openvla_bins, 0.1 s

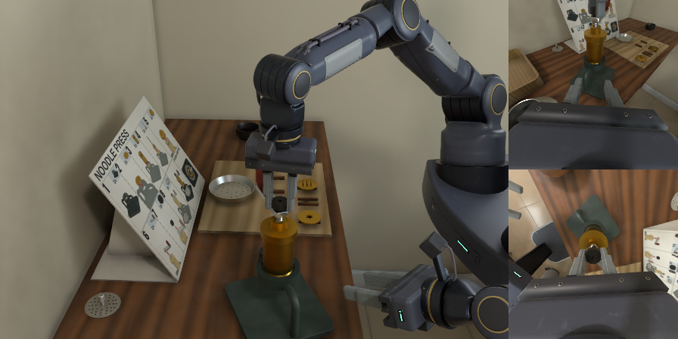R 45 57 847, 1 87 49, -97 -11 21, 27. L 170 184 764, -63 4 77, 73 -28 62, 42. Base. Camera 731, 0 -87 -50

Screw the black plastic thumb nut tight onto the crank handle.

128 128 128 128 128 128 97 128 128 128 128 128 128 98 128 128 128
